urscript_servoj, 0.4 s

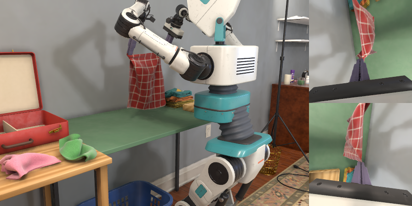R joints 129 28 -90 90 -80 92 -24, 515 -99 391, 48 5 -88, 88 -7 48, 2. L joints 130 36 -93 90 -78 91 -38, 528 161 391, 46 -7 -88, -89 3 -46, 2. Torso joints 315. Base. Camera -621 1139 421, 69 -70 -20, -71 -70 0
servoj([2.2494, 0.4871, -1.5632, 1.5725, -1.3881, 1.6130, -0.4105]) # right
rq_move(252) # right
servoj([2.2676, 0.6357, -1.6188, 1.5702, -1.3544, 1.5925, -0.6581]) # left
rq_move(251) # left
set_torso([0.315])
set_base([0.000, 0.000, 0.0000])

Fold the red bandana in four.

servoj([2.2494, 0.4875, -1.5633, 1.5733, -1.3888, 1.6122, -0.4101]) # right
rq_move(255) # right
rq_move(255) # left
